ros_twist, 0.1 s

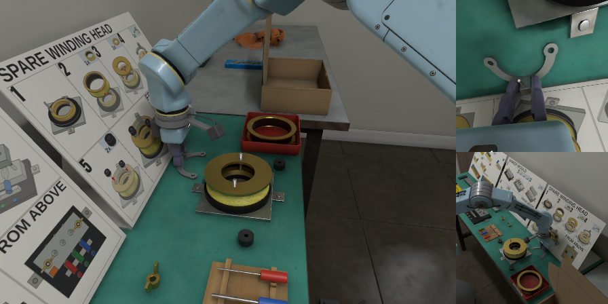R 559 -378 800, 0 1 -100, 0 100 1, 23. Camera 370 122 1171, 13 -82 -56, -99 -16 -1

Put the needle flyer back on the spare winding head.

twist: {linear: {x: 0.000, y: 0.000, z: 0.000}, angular: {x: 0.00, y: 0.00, z: 0.00}}
gripper: {position: 0.001}
